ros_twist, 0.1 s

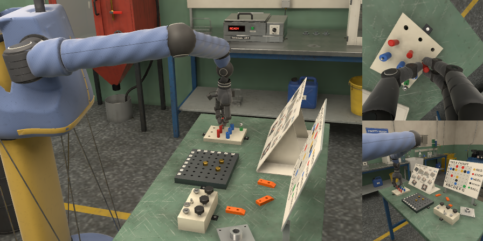R 759 220 63, -4 8 -100, -41 91 9, 0, tips 0 -11 176, 15 9 178, -15 11 178. Base. Camera 871 -1678 945, -15 90 -42, 99 14 -6

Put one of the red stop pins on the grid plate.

twist: {linear: {x: 0.017, y: -0.070, z: 0.143}, angular: {x: 0.00, y: 0.08, z: 0.35}}
gripper: {position: 0.000}
thumb: {thumb_x: 0.000, thumb_y: 0.000, thumb_z: 0.000}
index: {index_x: 0.000, index_y: 0.000, index_z: 0.000}
middle: {middle_x: 0.000, middle_y: 0.000, middle_z: 0.000}
cmd_vel: {linear: {x: 0.000, y: 0.000}, angular: {z: 0.00}}
